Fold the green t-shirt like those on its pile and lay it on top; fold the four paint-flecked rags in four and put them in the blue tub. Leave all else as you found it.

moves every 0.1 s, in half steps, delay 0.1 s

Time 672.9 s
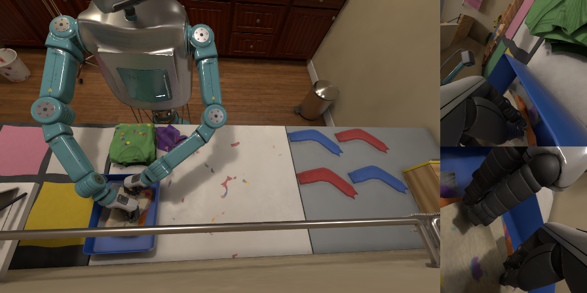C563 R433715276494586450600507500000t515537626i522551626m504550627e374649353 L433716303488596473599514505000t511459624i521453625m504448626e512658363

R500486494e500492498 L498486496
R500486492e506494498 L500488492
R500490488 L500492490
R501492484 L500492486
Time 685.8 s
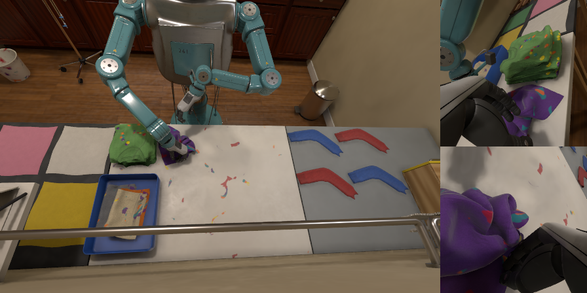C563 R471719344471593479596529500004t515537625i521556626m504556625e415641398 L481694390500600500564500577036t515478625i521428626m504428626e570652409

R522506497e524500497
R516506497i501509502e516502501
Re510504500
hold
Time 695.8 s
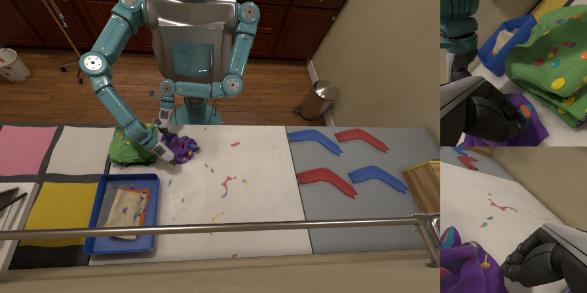C563 R470712342525596516567495426000t513548623i523550626m503549625e399642402 L455712377499600495510505599000t515456624i522448625m504451625e532665413

Rt500496500
Rt500497500i500499500 Lt500497499
Rt500498500i500499500 Lt500498499i500502499m500499500
L500500496502498500500t500506500i500495501m500493501
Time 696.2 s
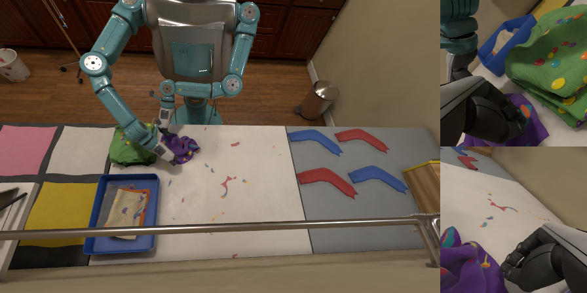C563 R470712342525596516567495426000t514546622i523551626m503549625e399642402 L455713377499600495510505599000t514457624i522448625m503450625e532665413

Rm499502501 L498500494504496500500t500517500i501485501m499485501
L498502494506496500500t500522500i500481500m501484500
Rm499503501 L498502494504496498500i499483500m501486500
L500504494504498498500m501490500
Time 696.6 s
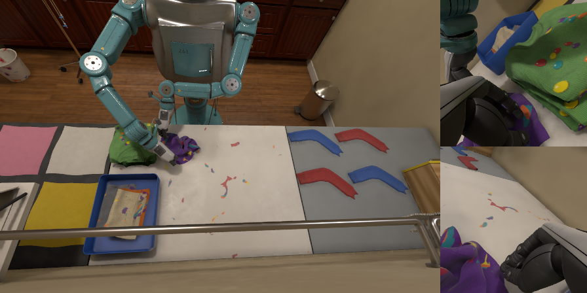C563 R470712342525596516567495426000t513546622i523550626m502550625e399642402 L455713376500600498507502600029t514476624i522431626m504434625e530665413

Rt500499500i501500500 L500506494
L500512496i500499499
L500514498t501500500i500501499
Rm501499500 L500516498
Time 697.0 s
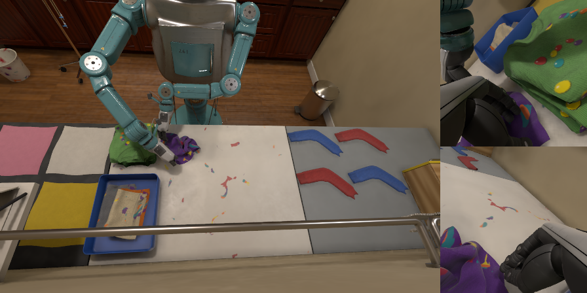C563 R470712342525596516567495426000t512545622i524549625m502552626e399642402 L455715375500600499507501600037t514480624i522427625m504428625e530665413

L500516498
L500514500
L500512502
L500512500
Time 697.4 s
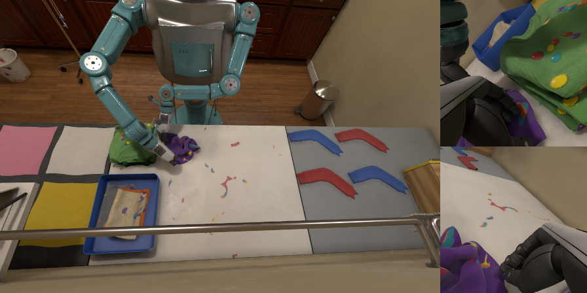C563 R470712342525596516567495426000t512545622i524549625m503552626e399642402 L455717375500600499507501600037t515479624i522428625m504428625e529666414

L500514500
Ri499501501 L500514500
Rm500499499 L500510500
L500506500
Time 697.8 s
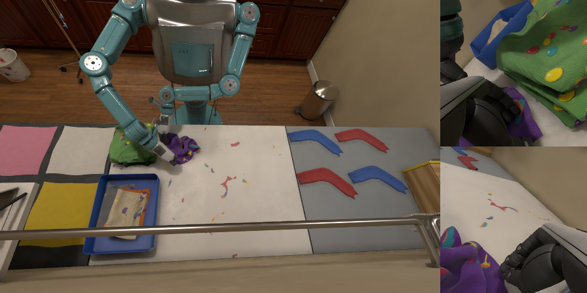C563 R470712342525596516567495426000t512545622i523550625m503551626e399642402 L455720375500600499507501600036t515479624i522428625m504428625e529667415

Lm500499500
Rt501500500m501499500
Li499499500
Rm501498500 Lt500498500i499501500m500501500
Ri500499500 Lt501488498i500507499m500504499
Rm500498499 Lt502476494i500515497m500508498
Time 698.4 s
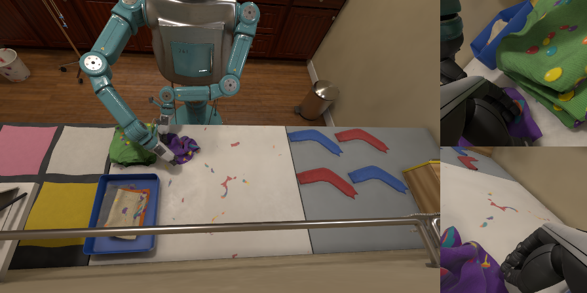C563 R470712342525596516567495426000t513545622i523551626m503551626e399642402 L455720375500600499507501600033t515477624i521429625m504429625e529667415

Rt501501500 Lt503468489i500522494m500512497
Lt503474490i499518494m500511497
L500502500i499512496m500509498
Lt502485494i499513495m500507498
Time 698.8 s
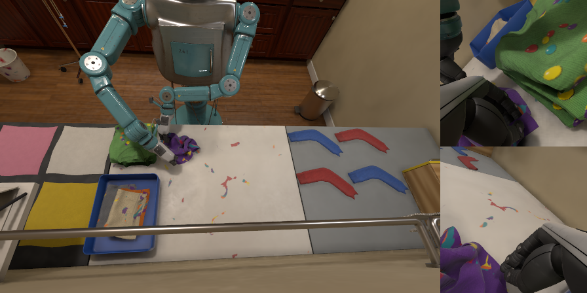C563 R470712342525596516567495426000t513544622i523550626m503551626e399642402 L455721375500600499507501600000t517456618i521442622m504441622e529668415

Lt502484494i499515495m500506499
Lt502483493i500516494m501506499
Lt502483492i500518493m501507498
Lt502481491i500519492m501508497
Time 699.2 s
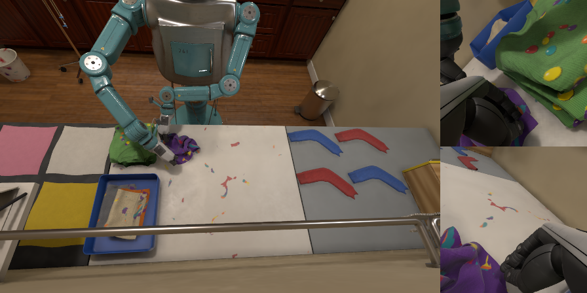C563 R470712342525596516567495426000t513545622i523550626m503551626e399642402 L455720375500600499507501600000t518455620i522442624m505444623e529668415

Lm500508497
Lt501481491i496519492
Lt501480490m500507498
Li495519492
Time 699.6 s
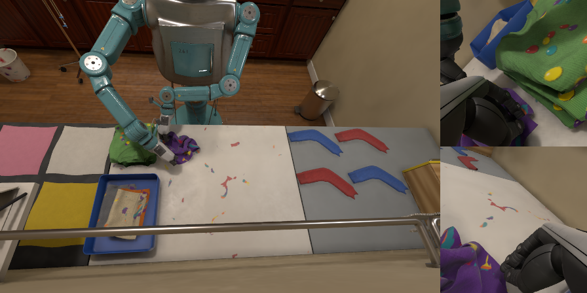C563 R470712342525596516567495426000t513545622i523550626m503551626e399642402 L455720375500600499507501600000t516454620i523443624m504446622e529668415

Li498520491
Lt504479489m501507497
Rt501501500 Lt503478489i499521491
Li494519492m500507497
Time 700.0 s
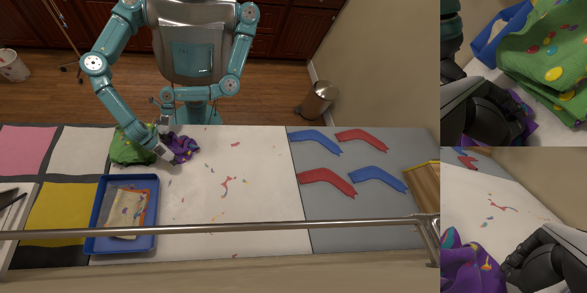C563 R470712342525596516567495426000t513545622i523550626m503551626e399642402 L455720375500600499507501600000t517455620i525445624m505448623e529668415

Rm501498499
Lt503477488i496520491m500507497
Lt502476488m501507497
Lt502475487
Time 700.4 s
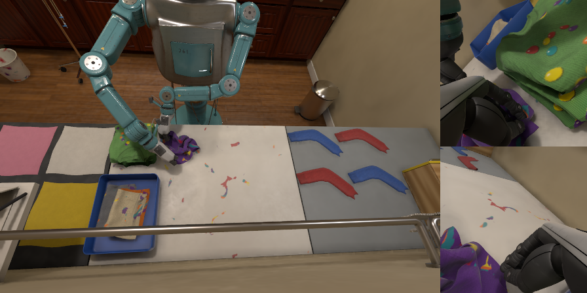C563 R470712342525596516567495426000t513544622i523550626m504551626e399642402 L455720375500600499507501600000t515455621i522446625m504449623e529667415

Li497521490
Lm501508497
Rm500498499 Lm501508496
hold
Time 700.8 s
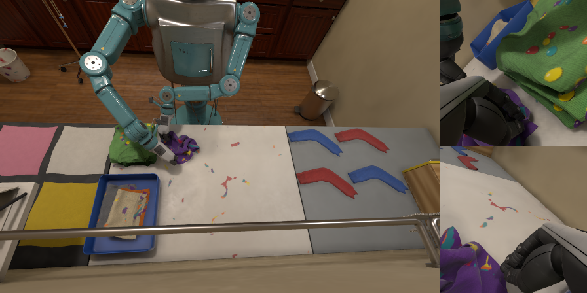C563 R470712342525596516567495426000t513544622i523550626m503551626e399642402 L455720375500600499507501600000t516455622i523446625m504449624e529667415

Lt503475487
hold
R498498498 L502502500
R494486492502502498500t501494501i501505501m500505500 L502488502
R491470484504504496500t501480502i501517502m500512501 L504470502500498500500i496522489
R489462480506504496500t501472501i500523501m499521501 L508456504t503475486e513482484
R487460480508506494500i499522500m500521500 L512452504498500500500e515478482
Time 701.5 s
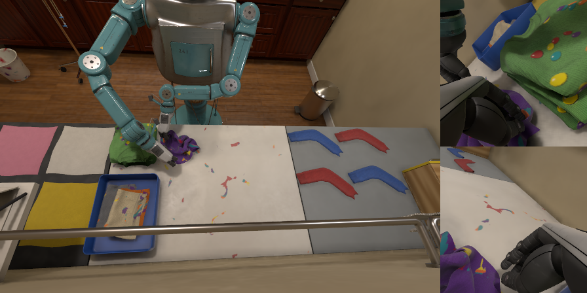C563 R469707339527595518566496425019t514529624i524564627m503562627e398641402 L456715376500600499506501600000t516454622i523445625m504449624e531666413

R481456479508508494500t500487500m501514499 L514454502498500500500e519474481
R475452477508512494500i499507499m501507499 L518456503498498500500e519468479
R473450477510514492500i499502499 L524458505498498500500e523472481
R473450479510516490500t501500500 L528458505496496500500e527480485
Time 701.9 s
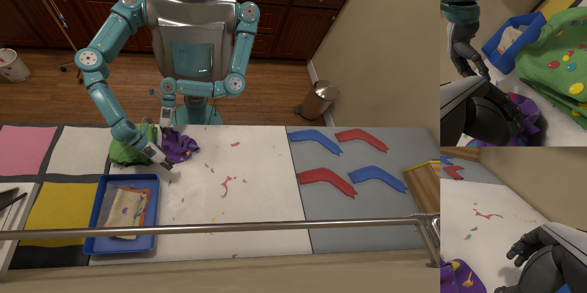C563 R464697335533592522559498420046t514516624i522577626m504576626e397637402 L460706377500600497506503600000t516454622i523445625m504449624e535660409

R475454483510518490500i499499499 L532456503496496500500
R480462489510518490500 L530458503496496500500
R490476494 L520474503
R496492498502504498500t500501501
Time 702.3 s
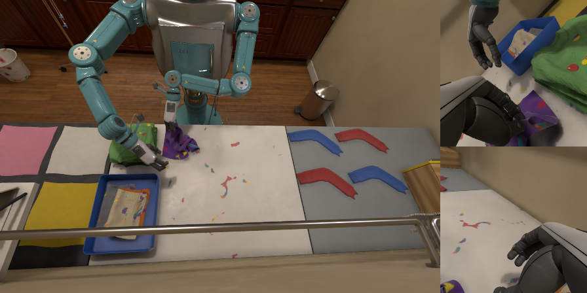C563 R460689332541588524550500413045t515516624i521576625m504577626e394634403 L466698377499600494503506600000t516454622i523445625m504449624e540658407

hold
L500500498
hold
R502502502498496502500t500505500i500496500m500495500
R504504506496490506500t501509499i500495500m500496499
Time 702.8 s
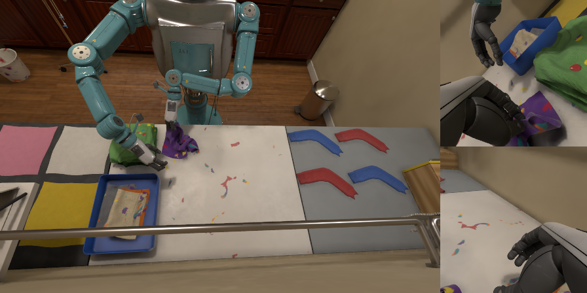C563 R460689332541588524550500413044t515517625i521576625m504576626e394634403 L466698377500600494503506600000t516454622i523445625m504449624e540658407

R506506510494482510500t500502500i500499500m500498500
R506506514492478512500t500506499i500497500m500497500
R506508514492478512500t500499500i500499500m500499500
R505510516492478512500
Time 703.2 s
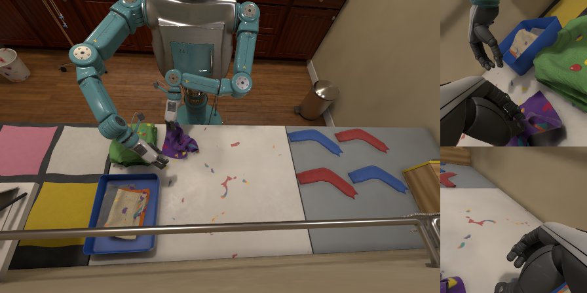C563 R461690334533591524559500419035t515522624i521573625m504573625e395634402 L466698377500600495503506600000t516454622i523445625m504449624e540658407

R505512516490476512500
R505514518490474512500
R507516522490474510500
R505518522488474510500e498496500
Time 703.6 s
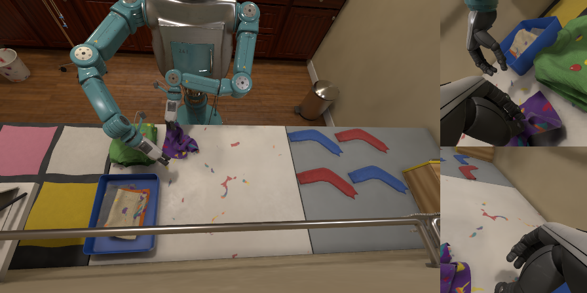C563 R462693338520596522574500432034t515522624i521571625m504572625e396635402 L466698377500600495503506600000t516454622i523445625m504449624e540658407

R503520522488474510500
R501518524486474510500
R501522526486472510500
R499524528486472510500
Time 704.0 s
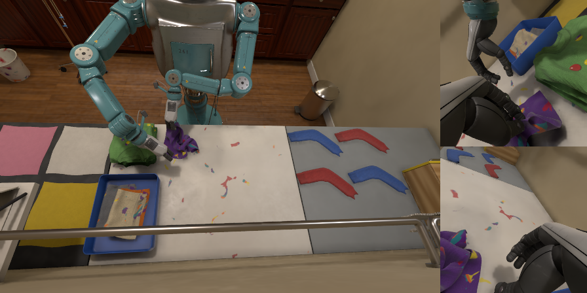C563 R462697343510598515585499448034t515522624i521571625m504572625e394635403 L466698377500600495503505600000t516454622i523445625m504449624e540658407

R499526532484470509500
R499526534484470509500
R499528534484472507500
R497530530486474506500
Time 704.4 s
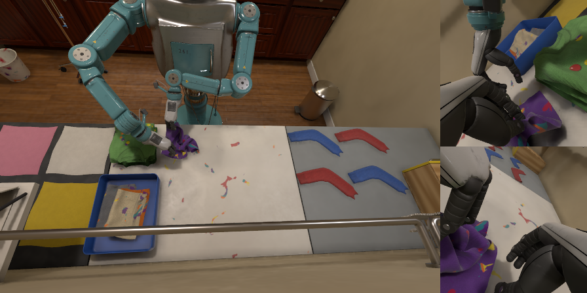C563 R462703349501600504594501467034t515522624i521571625m504572625e391637404 L466698377500600495503505600000t516454622i523445625m504449624e540658407

R497532524490478504500
R497532516492486502500
R498532512494492502500
R498532508498494500500
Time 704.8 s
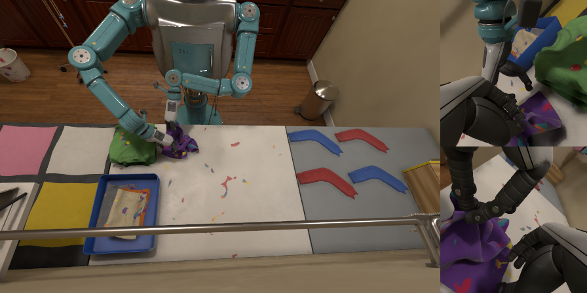C563 R461710353498600496598501480034t515522624i521571625m504572625e390640406 L466698377500600495503505600000t516454622i523445625m504449624e540658407

R498530504498496500500e506512500
R498530502498496500500
R498526502
R500522502
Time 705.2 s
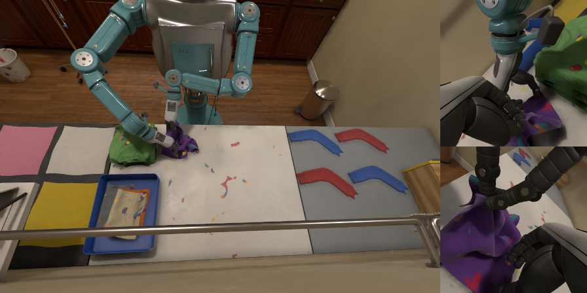C563 R460716354498600495599501483034t515522624i521571625m504572625e391643406 L466698377500600494503506600000t516454622i523445625m504449624e540658407

R500514500
R500512500
R500512500
R500512500
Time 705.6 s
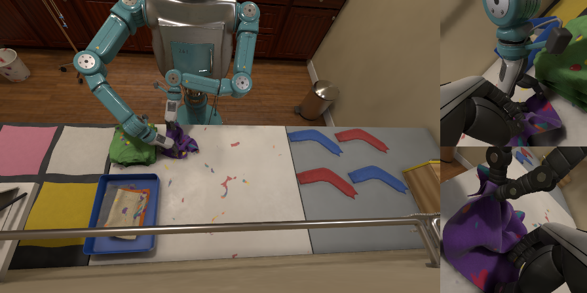C563 R460719354499600495599501483034t515522624i521571625m504572625e392645406 L466698377500600495503506600000t516454622i523445625m504449624e540658407

R500510500
R500506500
hold
Ri500501500
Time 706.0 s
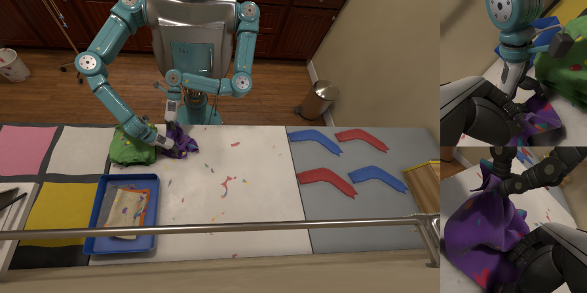C563 R461720354499600495599501483035t515522624i521571625m504572625e392645406 L466698377500600494503506600000t516454622i523445625m504449624e540658407

hold
Rt499502500i500499500m500498500
Rt500505500i500496500m500495500
hold
Rm500495500
Rt500505500i500496500m500495500
Rm500495500
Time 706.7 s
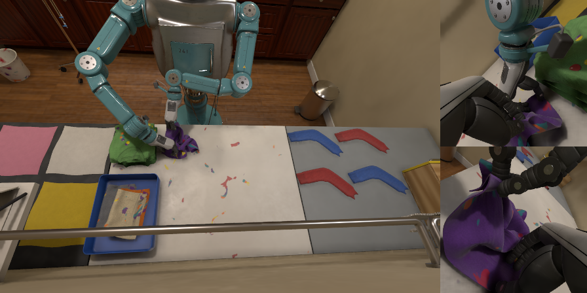C563 R460720354498600495599501483027t515525624i521567625m504566625e392645406 L466698377500600494503506600000t516454622i523445625m504449624e540658407

Rt500505500i500496500m500495500
Rt500505500i500496500m500495500
Rt500505500i500496500m500495500
Rt500505500i500496500m500495500
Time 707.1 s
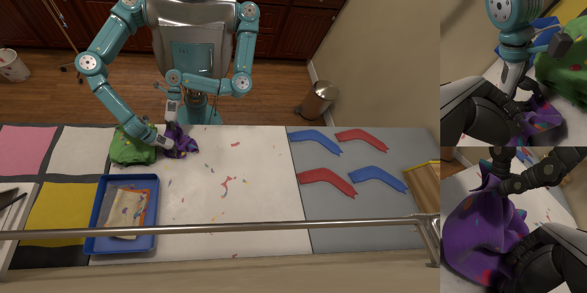C563 R460720354498600495599501483018t515528625i521563625m504560625e392645406 L466698377500600494503506600000t516454622i523445625m504449624e540658407

Rt500506500i500496500m500495500
Rt501506500i500496500m500495500
Rt501507500i500496500m500495500
Rt501507499i500495500m500495500
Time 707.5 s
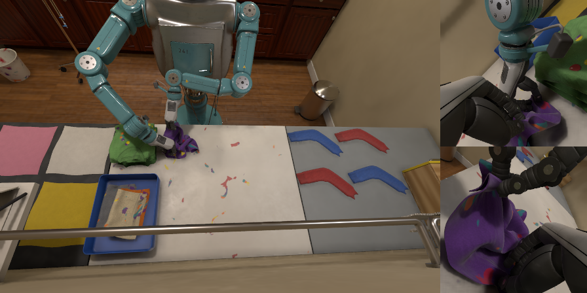C563 R460720354498600495599501483008t514533625i521558625m504554625e392645406 L466698377500600494503506600000t516454622i523445625m504449624e540658407

Rt501507499i500495500m500495500
Rt501507499i500495500m500494499
Rt500503500i500495500
Rt500501499i500494499
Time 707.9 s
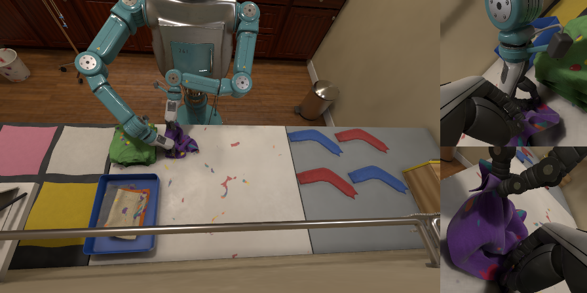C563 R461720354498600494599501483000t515537625i522554626m504550626e392645406 L466698377500600494503506600000t516454622i523445625m504449624e540658407

Ri500493498m501498499
Rt502516495i499491496m501494497
Rt504529489i498484493m501490495
Rt505539481i497478488m501487492
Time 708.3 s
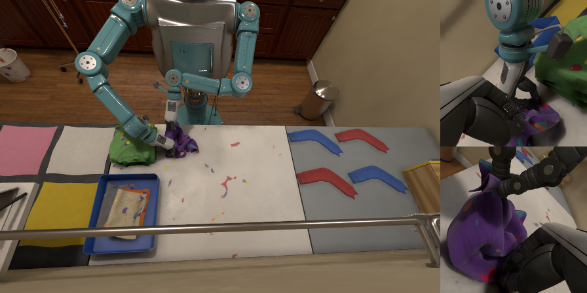C563 R461720354499600494599500483000t514537625i520551625m503549626e392645406 L466698377500600494503506600000t516454622i523445625m504449624e540658407

hold
hold
hold
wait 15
R502488500504504500500 L512490504502508500500
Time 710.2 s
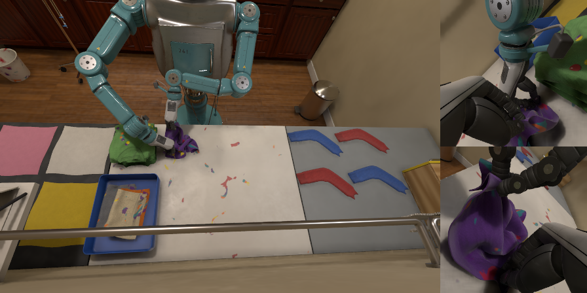C563 R460720354499600494599500483000t515538625i521551625m505549626e392645406 L466698377500600494503506600000t516454622i523445625m504449624e540658407

R504470496504508498500 L526480509502516500500
R508454492504512498500 L536474511502520500500
R508448492506514498500e494464494 L538472511502520500500
R510446494506516498500 L540468509502522500500
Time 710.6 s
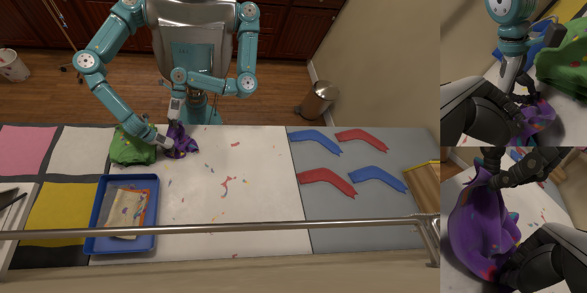C563 R462713353499600497597500477000t515538625i521551625m505549626e391640405 L471693379499600496514504599000t516454622i523445625m504449624e550656406

R512446496506518498500 L542468507502522498500
R516444499506522496500 L544464503502524498500
R514448500508522496500 L542466503502522498500
R508468500506514498500 L528476503502514500500e540480501
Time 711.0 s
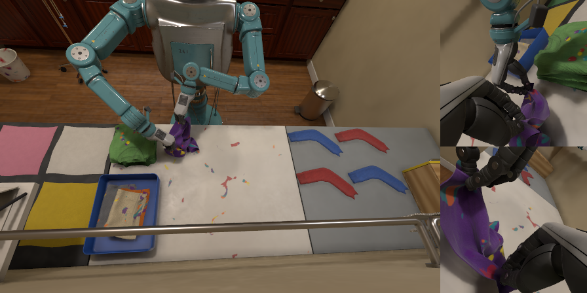C563 R464703353501600501594500466000t515538625i521551625m505549626e390635405 L479687380499600497528503596000t516454622i523445625m504449624e559653406

R504488500
hold
hold
hold
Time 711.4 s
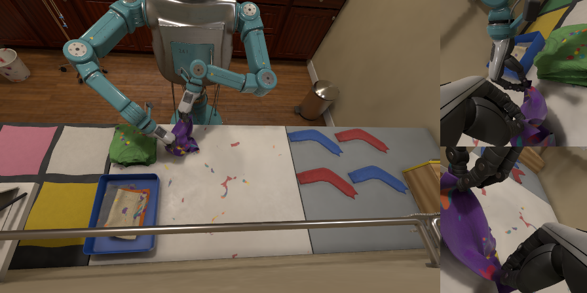C563 R465699353501600504592500460000t515538625i521551625m505549626e390632404 L482684381499600498534503594000t516454622i523446625m504449624e564650406

hold
hold
hold
hold
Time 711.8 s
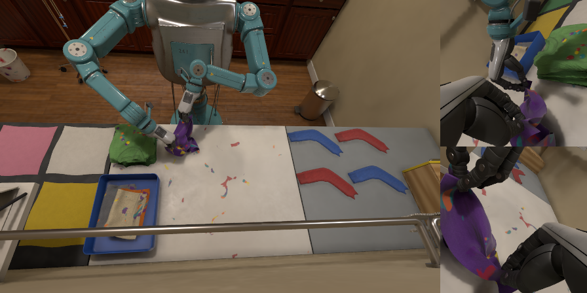C563 R465699353502600504592500460000t515538625i521551625m505549626e390632404 L482684381499600498534502594000t516454622i523446625m504449624e564650406

hold
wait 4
R504490500500506498500 L508494500500504500500
R508480500502512498500 L516486501500508500500
R512470500504516498500e502472496 L522480501500512500500
